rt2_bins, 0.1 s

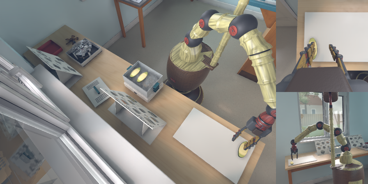R 358 659 824, 41 7 -91, 21 -98 2, 55. Base. Camera 851 485 1780, -25 -45 -86, -76 64 -11

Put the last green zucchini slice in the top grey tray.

0 126 138 126 128 128 128 148 128 128 128
